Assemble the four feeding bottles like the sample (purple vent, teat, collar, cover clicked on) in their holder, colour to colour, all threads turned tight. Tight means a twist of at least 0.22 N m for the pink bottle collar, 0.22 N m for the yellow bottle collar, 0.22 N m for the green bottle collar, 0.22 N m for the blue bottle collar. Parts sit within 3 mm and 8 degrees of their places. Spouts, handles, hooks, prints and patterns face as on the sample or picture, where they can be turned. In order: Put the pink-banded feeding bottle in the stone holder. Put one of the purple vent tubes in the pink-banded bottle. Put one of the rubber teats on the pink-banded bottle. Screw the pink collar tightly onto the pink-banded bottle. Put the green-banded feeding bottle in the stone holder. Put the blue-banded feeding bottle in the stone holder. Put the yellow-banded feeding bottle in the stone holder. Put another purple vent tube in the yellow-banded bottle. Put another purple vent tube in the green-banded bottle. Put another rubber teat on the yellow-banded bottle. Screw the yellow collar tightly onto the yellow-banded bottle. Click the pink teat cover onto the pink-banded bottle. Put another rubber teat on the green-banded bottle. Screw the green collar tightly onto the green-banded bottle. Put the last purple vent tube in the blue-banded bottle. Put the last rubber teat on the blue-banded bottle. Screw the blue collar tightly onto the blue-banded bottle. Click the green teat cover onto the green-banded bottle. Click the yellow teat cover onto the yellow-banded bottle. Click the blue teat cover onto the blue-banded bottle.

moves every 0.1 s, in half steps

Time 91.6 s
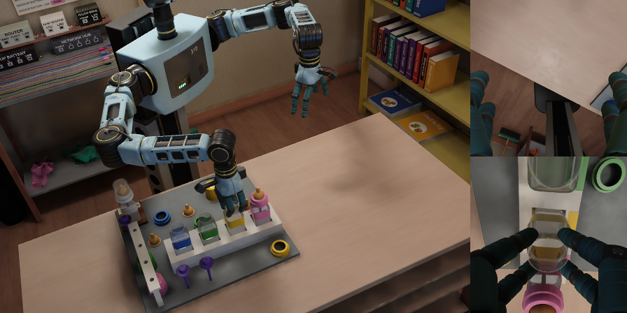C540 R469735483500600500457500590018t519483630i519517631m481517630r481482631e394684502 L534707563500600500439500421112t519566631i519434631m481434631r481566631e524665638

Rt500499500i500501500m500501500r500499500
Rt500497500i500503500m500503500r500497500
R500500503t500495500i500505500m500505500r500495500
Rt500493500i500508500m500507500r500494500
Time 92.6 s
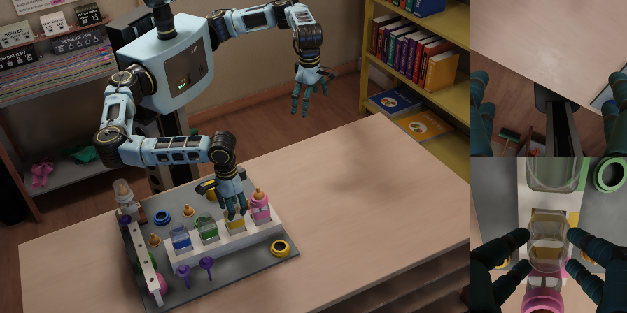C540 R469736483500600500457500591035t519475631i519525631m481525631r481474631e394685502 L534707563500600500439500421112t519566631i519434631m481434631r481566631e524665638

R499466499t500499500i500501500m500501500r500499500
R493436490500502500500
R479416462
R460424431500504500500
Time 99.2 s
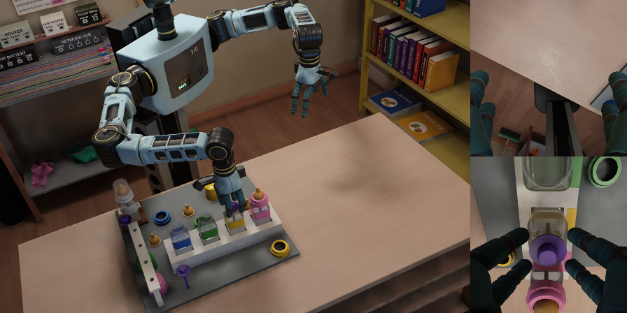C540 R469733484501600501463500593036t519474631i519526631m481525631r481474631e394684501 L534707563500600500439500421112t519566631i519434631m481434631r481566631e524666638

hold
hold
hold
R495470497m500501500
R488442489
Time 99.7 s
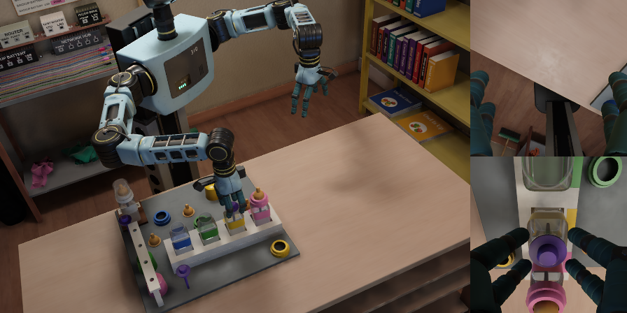C540 R469733484501600501463500593036t519474631i519526631m481526631r481474631e394684502 L534707563500600500439500421112t519566631i519434631m481434631r481566631e524666638

R467428463
R444434435
R423468411
R411504395500498503500
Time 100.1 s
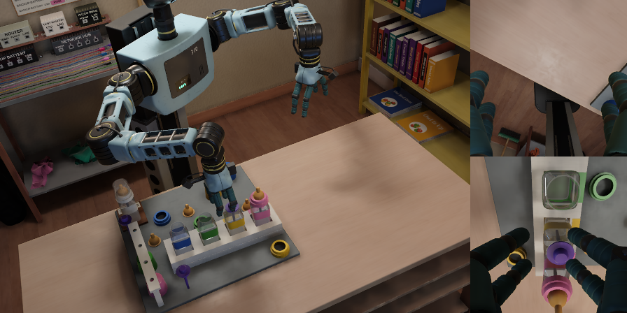C540 R462723475501600501463500593036t519474631i519526631m481526631r481474631e390681502 L534707564500600500439500421112t519566631i519434631m481434631r481566631e524666638

R406534389
R404550387
R406556389
R407556393
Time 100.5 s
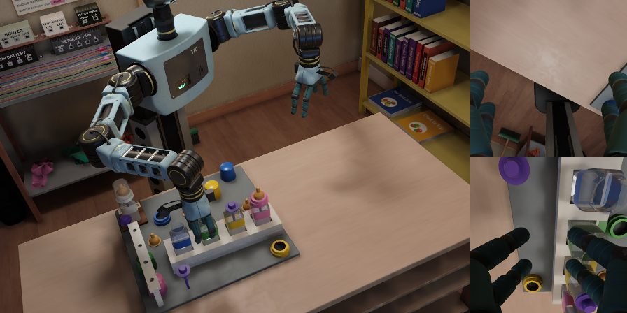C540 R447729457500600502463499593036t519474631i519526631m481526631r481474631e386683502 L534707563500600500439500421112t519566631i519434631m481434631r481566631e524666638

R417550405496498501500
R431542423
R455528449
hold
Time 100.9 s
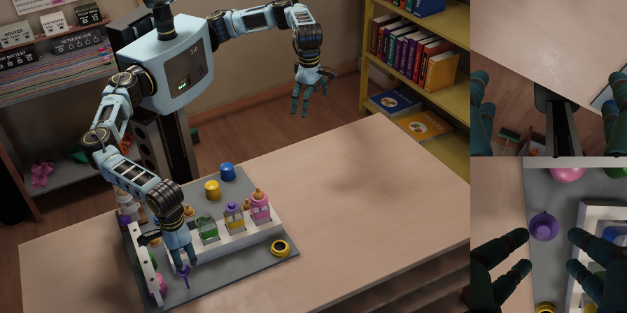C540 R436737443500600501462499592036t519474631i519526631m481526631r481474631e386685502 L534707563500600500439500421112t519566631i519434631m481434631r481566631e524666638

hold
hold
hold
hold
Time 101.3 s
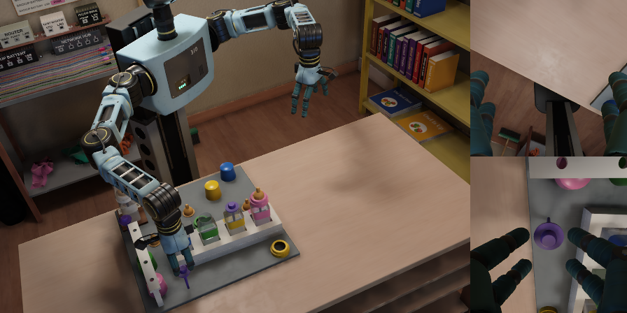C540 R435737442500600500462500592036t519474631i519526631m481526631r481474631e386685502 L534707563500600500439500421112t519566631i519434631m481434631r481566631e524666638

R500526503
R500550503
R500560503e508516500
R498552504500502500500t499504500i500495500m500495500r500505500e504508502
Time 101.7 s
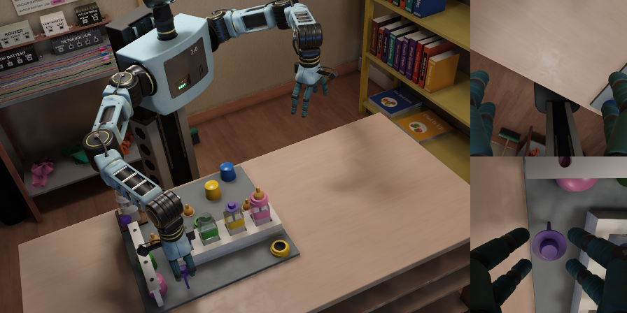C540 R435744442500600500462500592036t519474631i519526631m481526631r481474631e386687502 L534707563500600500439500421112t519566631i519434631m481434631r481566631e524666638

R498534504e504504502
Rt500504500i500495500r500505500
Rt500504500i500495500m500496500r500505500
Rt500504500i500495500m500496500r500505500
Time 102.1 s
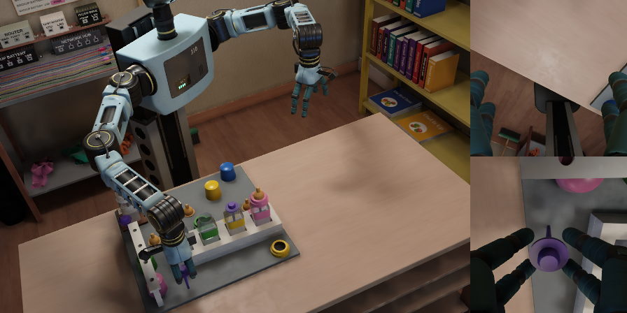C540 R435748442500600500463500593025t519479631i519520631m481521631r481480631e386688502 L534707563500600500439500421112t519566631i519434631m481434631r481566631e524666639

Rt500504500i500495500m500496500r500505500
Rt500504500i500495500m500496500r500505500
Rt500504500i500495500m500496500r500505500
Rt500504501i500499500m500496501r500501500
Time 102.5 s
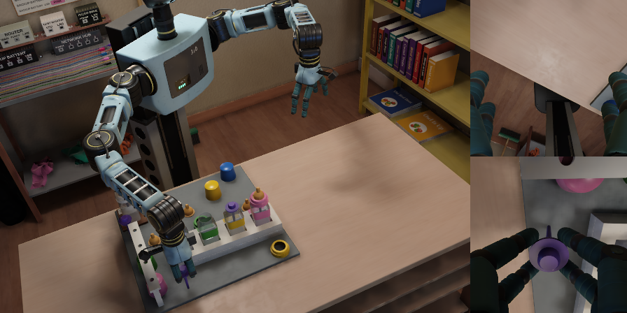C540 R435748442500600500463500593016t519484631i519516632m481517631r481484632e386688502 L534707563500600500439500421112t519566631i519434631m481434631r481566631e524666638

Rt500499500i500498499m500499500r500502499
Rt500502499i500493497m500494498r500508497
R501494504t500506497i500487495m500489495r500513495
R504478510t500508497i500486495m500488495r500514495
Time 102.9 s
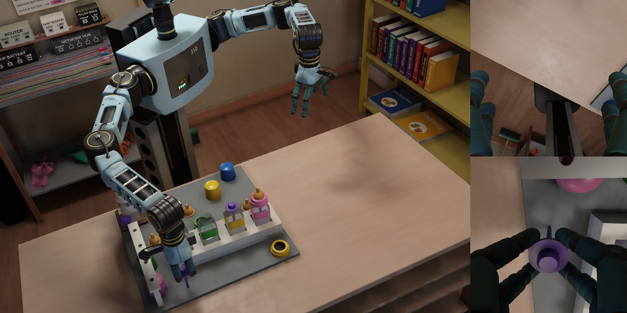C540 R435748442500600500463500593012t519485630i519513630m481514630r481486631e386688502 L534707563500600500439500421112t519566631i519434631m481434631r481566631e524666638

R506456519i500488496
R514430536i500490496
R521412554
R530398572
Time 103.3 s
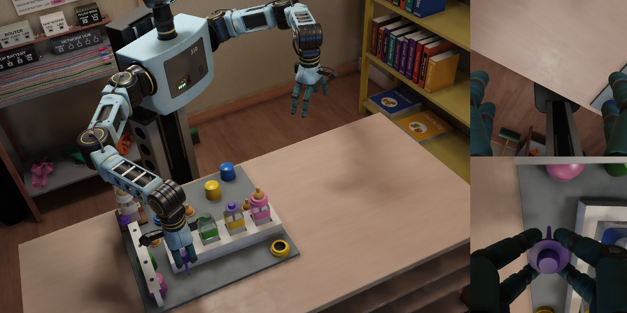C540 R437737447500600500463500593010t519486630i519512630m481514630r481487630e383685502 L534707563500600500439500421112t519566631i519434631m481434631r481566631e524666639

R536394586
R539392594
R540392599
R541396600
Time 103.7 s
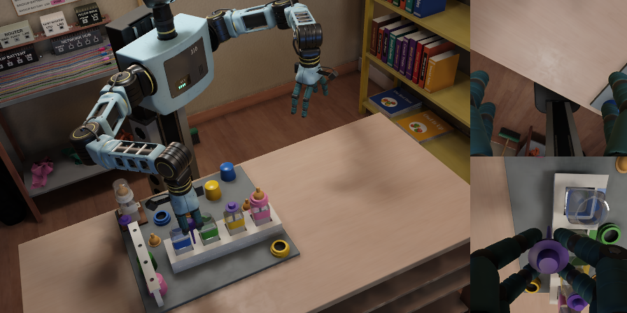C540 R444721461500600499463501593010t519486630i519512630m481514630r481487630e380681502 L534707563500600500439500421112t519566631i519434631m481434631r481566631e524666638

R541408600
R535440590
R529474574
R520496549
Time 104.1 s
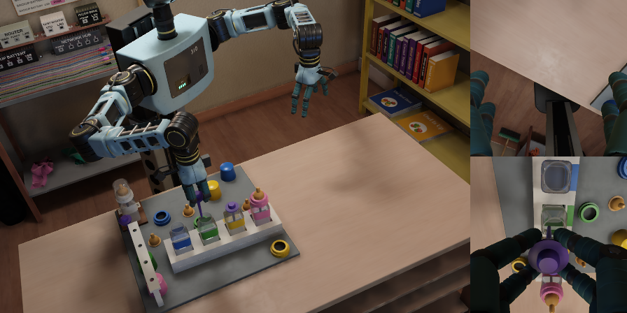C540 R449712474500600499463501593010t519486630i519512630m481514630r481487630e381679502 L534707563500600500439500421112t519566631i519434631m481434631r481566631e524666638

R511502528
hold
hold
hold
hold
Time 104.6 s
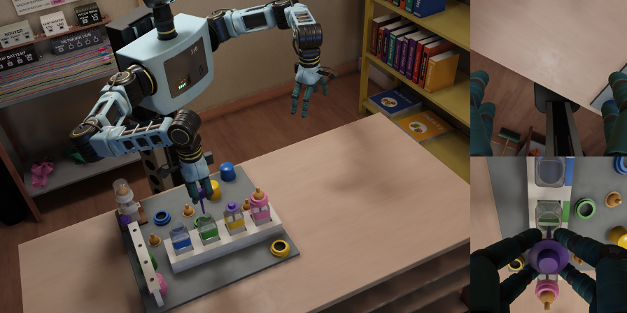C540 R450712476500600500463500593010t519486630i519512630m481514630r481487630e381679502 L534707563500600500439500421112t519566631i519434631m481434631r481566631e524666638

R498522504
R498548504
R498570504499500499500
R498580504
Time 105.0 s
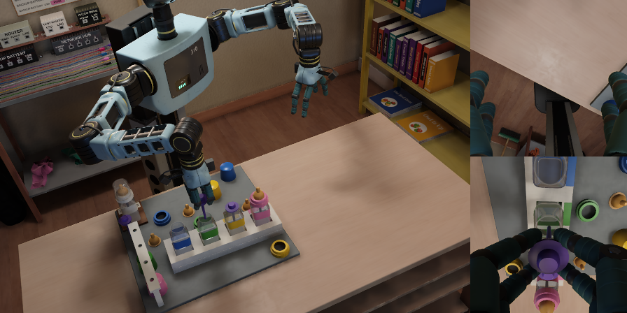C540 R450720476500600500463500593010t519486630i519512630m481514630r481487630e380681502 L534707563500600500439500421112t519566631i519434631m481434631r481566631e524666638

R498574504
R498560504497500500500
R500544503
R500532503t500504499i500493498m500493498r500508497
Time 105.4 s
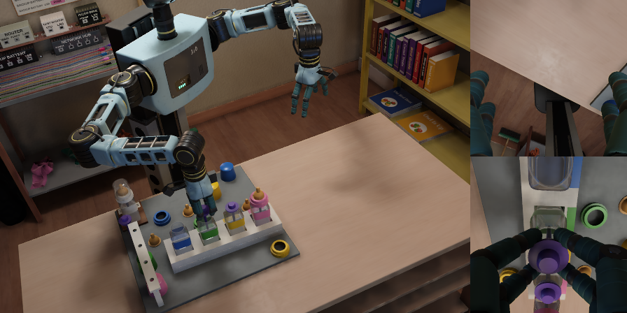C540 R450729476500600499462501593010t519486630i519512630m481514630r481487630e378683503 L534707563500600500439500421112t519566631i519434631m481434631r481566631e524666638

R500520503t500501499i500498499m500498499r500503499
Rt500499500i500501500m500501500r500499500
R500506503t500497500i500503500m500503500r500497500
R500504503t500495500i500504500m500505500r500495500
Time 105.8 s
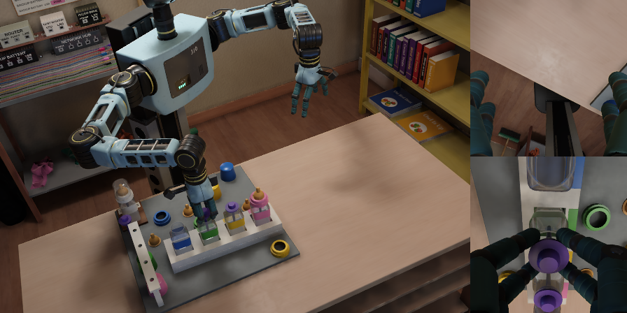C540 R450732476500600499463501593015t519484630i519515631m481516630r481484631e378684503 L534707563500600500439500421112t519566631i519434631m481434631r481566631e524666638

R500506503t500489501i500511500m500511500r500488500
R498506504t500489501i500513500r500487500
R498506504t500494501i500508500m500507501r500492500
R497506503r500497500
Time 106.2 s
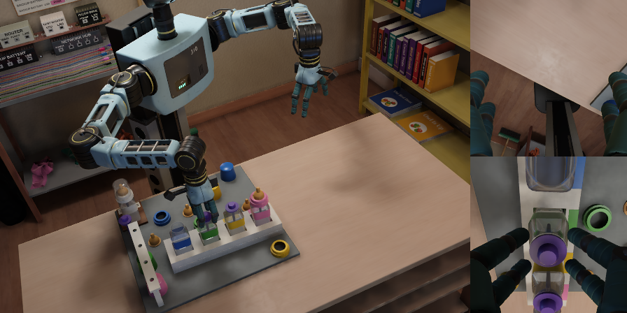C540 R450733476500600499463501593036t519474631i519526631m481526631r481473631e378684503 L534707563500600500439500421112t519566631i519434631m481434631r481566631e524666638

Rr500501500
R500502503
hold
hold
R500498503
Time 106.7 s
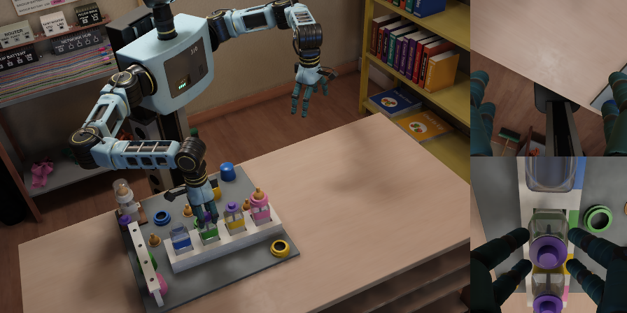C540 R450734476500600499463501593036t519474631i519526631m481527631r481474631e378685503 L534707563500600500439500421112t519566631i519434631m481434631r481566631e524666638

hold
R500494503
R500478503
R500458503
R500434503
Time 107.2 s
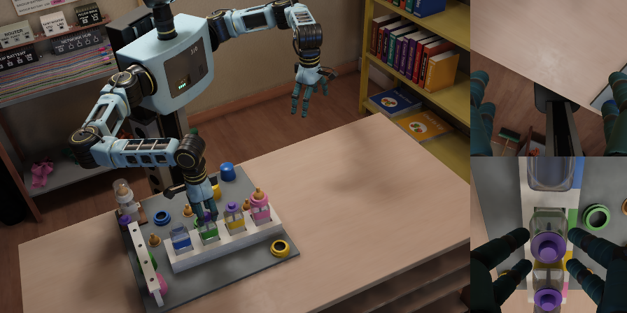C540 R450730476500600499462501593036t519474631i519526631m481527631r481474631e378684503 L534707563500600500439500421112t519566631i519434631m481434631r481566631e524666638

R500418503
R498416504e513472499
R498424504
R498448504
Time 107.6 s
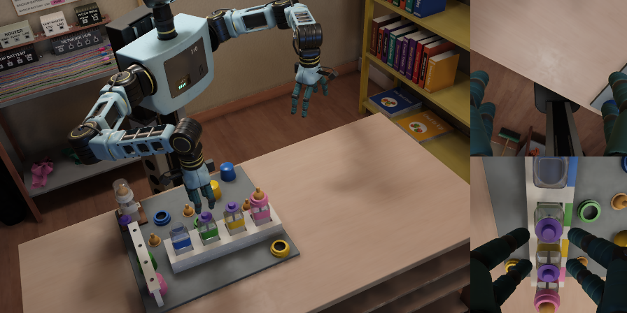C540 R450718476500600499463501593036t519474631i519526631m481526631r481474631e379680503 L534707563500600500439500421112t519566631i519434631m481434631r481566631e524666638

hold
R500488503
hold
hold
B500500501
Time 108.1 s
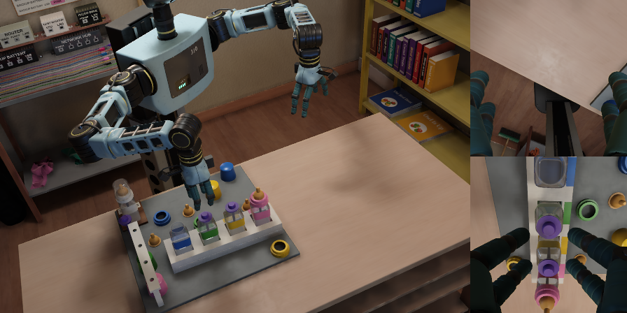C540 R450716476500600499463501593036t519474631i519526631m481526631r481474631e380679503 L534707563500600500439500421112t519566631i519434631m481434631r481566631e524666638

B502504511
B504511529
B506517545
B506519551
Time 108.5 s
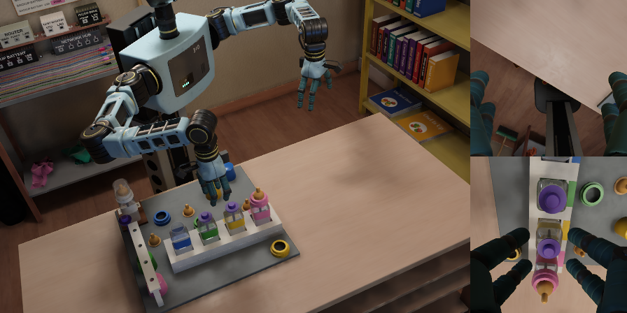C540 R464716481501600499456501590036t519474631i519526631m481526631r481474631e393679503 L541707574500600501445501416112t519566631i519434631m481434631r481566631e527666649

B506517547
B504512533
B502505514
hold
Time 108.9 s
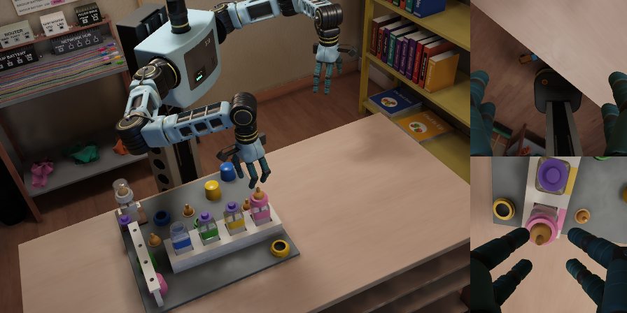C540 R485715492500600498447501585036t519474631i519526631m481526631r481474631e410679504 L552707592500600500454500411112t519566631i519434631m481434631r481566631e529666664

hold
hold
hold
hold
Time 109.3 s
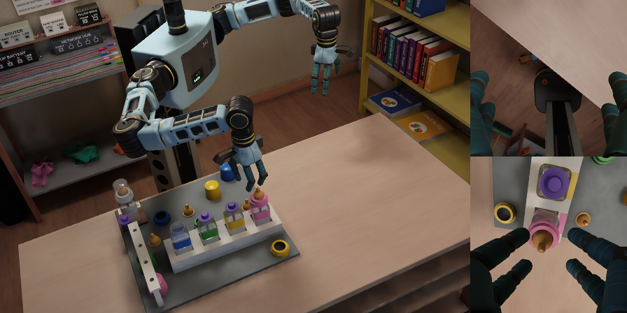C540 R483716490500600499447501585036t519474631i519526631m481526631r481474631e410679504 L551707590500600501453500411112t519566631i519434631m481434631r481566631e529666663

hold
hold
hold
hold
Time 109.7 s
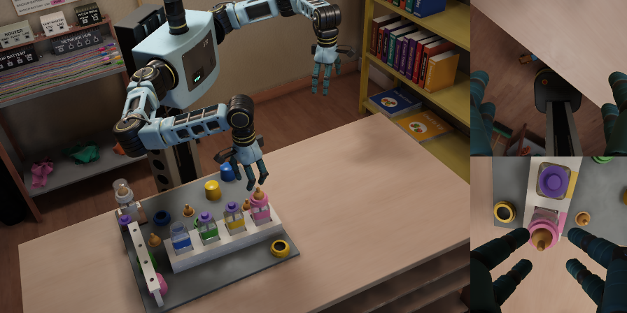C540 R483716490500600499447501585036t519474631i519526631m481526631r481474631e410679504 L551707591500600500453500411112t519566631i519434631m481434631r481566631e529666663

hold
R500500508
R497508527
R494522551
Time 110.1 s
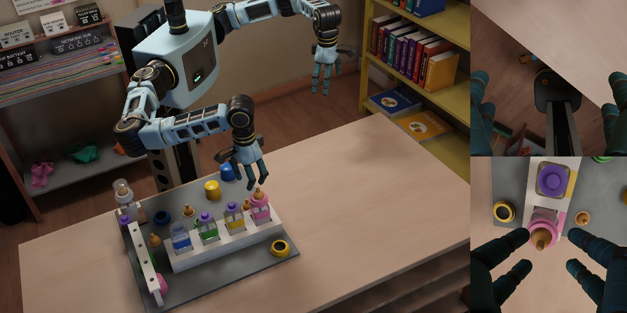C540 R483716491500600499447501585036t519474631i519526631m481526631r481474631e409679504 L551707591500600500454500411112t519566631i519434631m481434631r481566631e529666663

R493540579
R493560597t500505500i500496500m500495500r500505500
R493580600
R492598593503500500500t500505500i500496500m500495500
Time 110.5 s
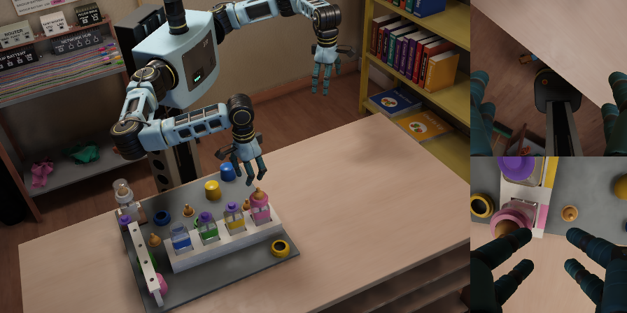C540 R482724504500600498447502585030t519478631i519524631m481524631r481477631e407682504 L551707591500600500454500411112t519566631i519434631m481434631r481566631e529666663

R494612575t500503500i500496500m500496500r500504500
R494618556i500498500m500497499r500502500
R495612537503498500500t500505498i500493498m500492497r500507498
R497594521t500502500i500499500m500497500r500502500
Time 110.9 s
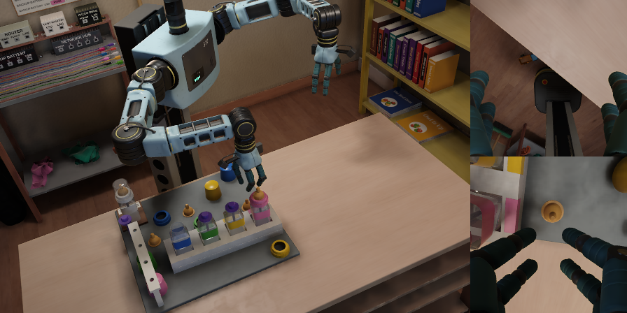C540 R482742514500600499447501585023t519481631i519520630m481519630r481481631e406686504 L551707591500600500453500411112t519566631i519434631m481434631r481566631e529666663

R498562513t500504499i500494499m500493499r500506499
R498532507t500498501i500501501m500502501r500498501
R498512504m500503501
hold
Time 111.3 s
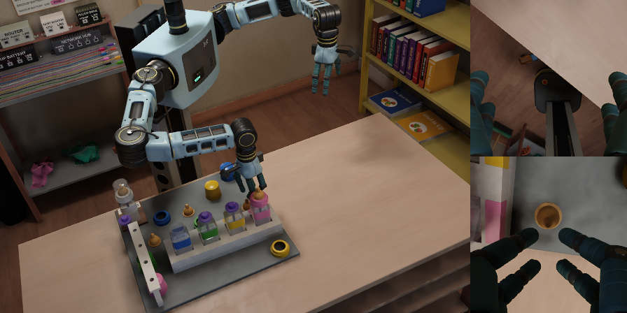C540 R482750515500600500446500584019t519482631i519518630m481517630r481483631e406688504 L551707591500600500453500411112t519566631i519434631m481434631r481566631e529666663

hold
hold
R499518501
R499538501t500505500i500496500m500495500r500504500
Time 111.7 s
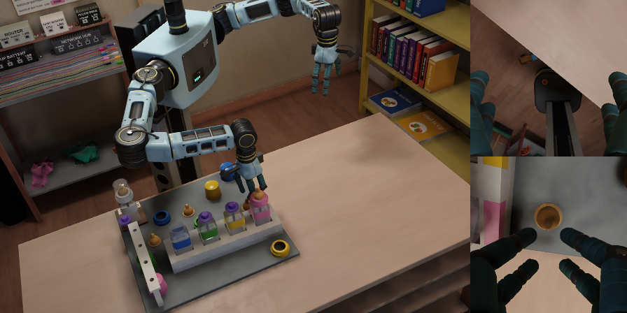C540 R482752515500600500446500584021t519481631i519519631m481519631r481481631e406689504 L551707591500600500454500411112t519566631i519434631m481434631r481566631e529666663

R499546501
R499542501t500505500m500495500r500505500
R500526503t500505500i500496500m500495500r500505500
Rt500505500i500496500m500495500r500505500
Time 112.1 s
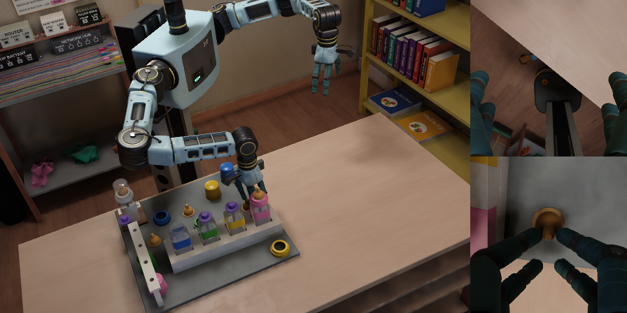C540 R482758515500600500446500584011t519488631i519514631m481513631r481487631e407690504 L551707591500600500453500411112t519566631i519434631m481434631r481566631e529666663

Rt500505500i500496500m500495500r500505500
R499500501t499500500i500501500m500495500r500505500
Rt500499500m500495500r500505500
Rm500495500r500505500
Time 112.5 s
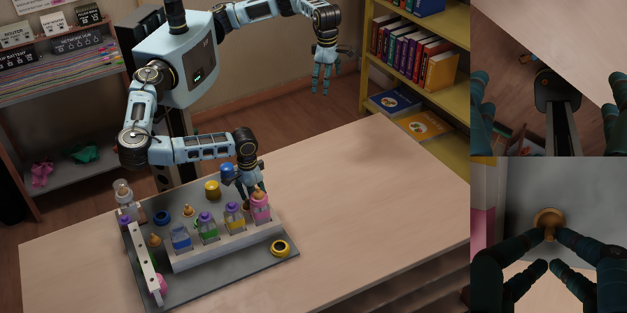C540 R482758515500600500446500584010t519489631i519515631m481507631r481492631e407691504 L551707591500600500454500411112t519566631i519434631m481434631r481566631e529666663

Rt500501500i500499500m500499500r500501500
Rt500505498i500493498m500495497r500505497
Rt500509497i500488496m500490495r500509495
Rt500510496i500486495m500487494r500512494
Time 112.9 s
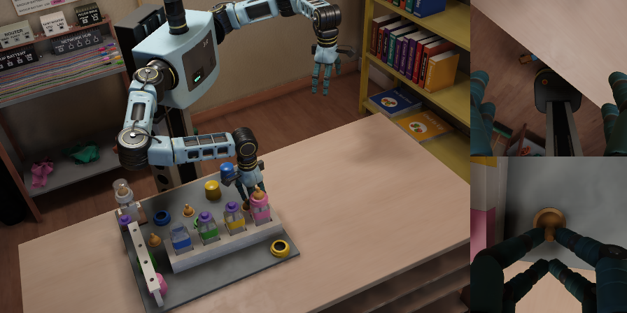C540 R482758515500600500446500584006t519491631i519513631m481506630r481494630e407691504 L551707591500600500453500411112t519566631i519434631m481434631r481566631e529666663

hold
Rt500508497
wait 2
R499478501
R497452500
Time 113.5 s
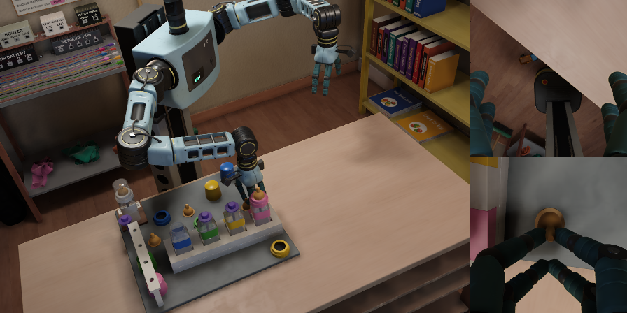C540 R482757515500600500446500584005t519491631i519512631m481505631r481494630e407690504 L551707591500600500453500411112t519566631i519434631m481434631r481566631e529666663

R496418493e493476498
R494394484501500501500e490470498
R490376468e487466498
R484370452e489468499
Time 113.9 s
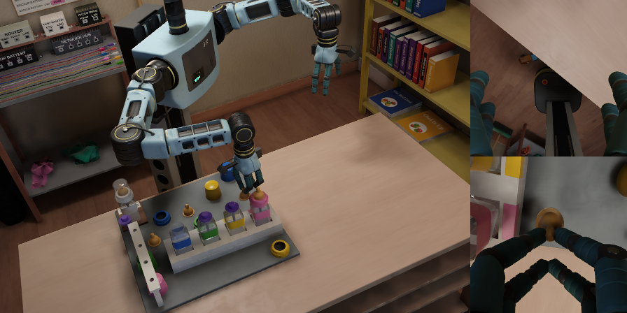C540 R481741511500600500447500584004t519492631i519512631m481505631r481494630e405686504 L551707591500600500454500411112t519566631i519434631m481434631r481566631e529666663

R480374432501500501500e489470502
R475382415
R470396401503500500500
R467412398
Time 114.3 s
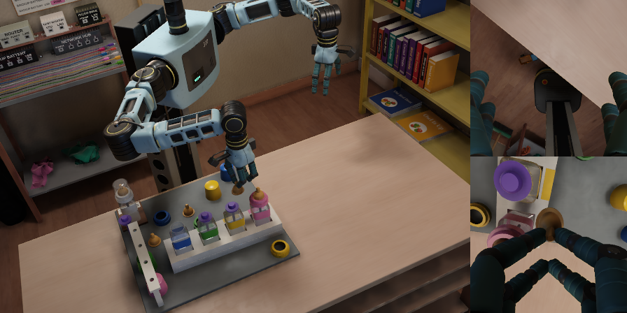C540 R477723498500600502446499584004t519492631i519512631m481505631r481494630e402682504 L551707591500600500453500411112t519566631i519434631m481434631r481566631e529666663

R471450408501500501500
R476484425
R483504454
hold
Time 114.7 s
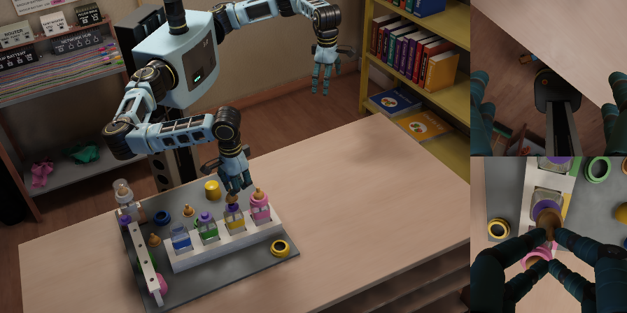C540 R474720486499600502446498584004t519492631i519512631m481505631r481494630e401681505 L551707591500600500453500411112t519566631i519434631m481434631r481566631e529666663

R496504493
hold
hold
hold
R500512503
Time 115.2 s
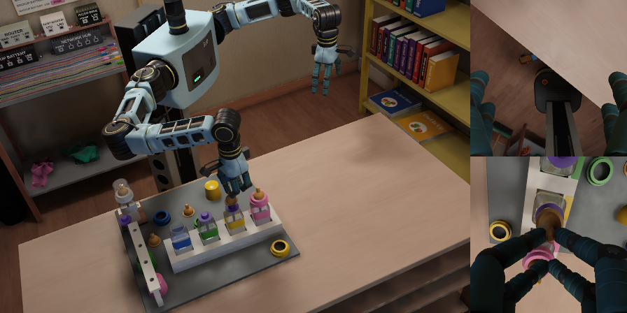C540 R473720486499600502447498584004t519492631i519512631m481505631r481494630e401681505 L551707591500600500454500411112t519566631i519434631m481434631r481566631e529666663

R498526504
R498532504
R497528503t500505498i500491496m500492496r500508496
Rt500502499i500497499m500497499r500503499
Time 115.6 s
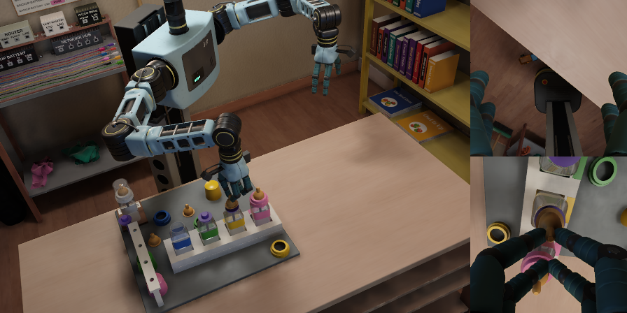C540 R473724486499600502447498585004t519492631i519512630m481505631r481494630e401682505 L551707591500600500453500411112t519566631i519434631m481434631r481566631e529666663

Rt500499500i500501500m500501500r500499500
Rt500497500i500503500m500503500r500497500
Rt500495500i500505500m500505500r500495500
Rt500492500i500508500m500510500r500491500
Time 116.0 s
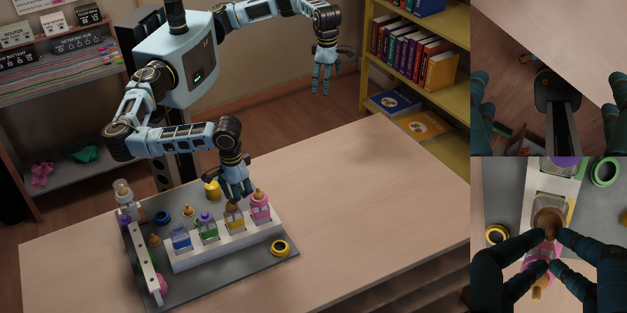C540 R473726485499600502447498584011t519488631i519515631m481508631r481491630e400682505 L551707590500600500453500411112t519566631i519434631m481434631r481566631e529666663

Ri500506500
Rt500496500i500501500m500507500
Rt500499500i500498500
R500500503r500498500
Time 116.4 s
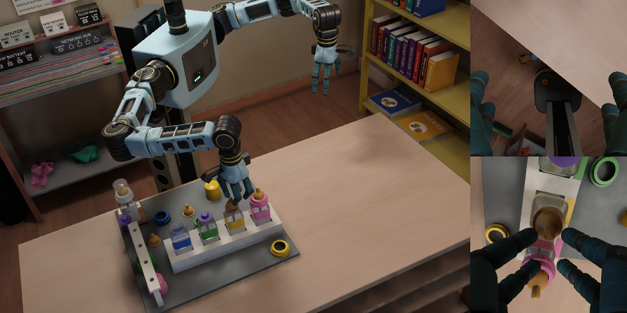C540 R473725486499600502447498584021t519482631i519519631m481517631r481484631e400682505 L551707591500600500454500411112t519566631i519434631m481434631r481566631e529666663

hold
hold
hold
R501466501500490500500
R507440496500478500500t500493500i500506500m500507500r500493500
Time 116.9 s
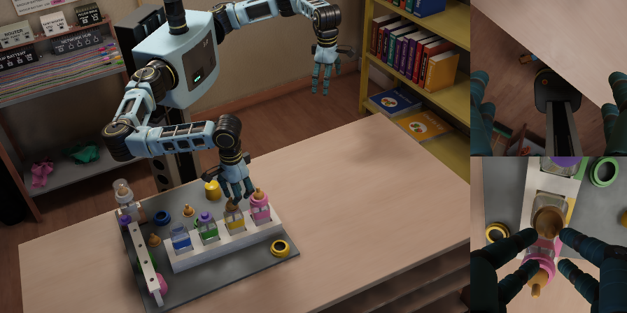C540 R473723485499600502445498583020t519482631i519518631m481517631r481482631e401682505 L551707591500600500453500411112t519566631i519434631m481434631r481566631e529666663

R537444478500456500500t500482500i500517500m500518500r500482500
R569474457500436500500
R598516439499420499500t500489500r500488500
R609554430499412499500i500506500
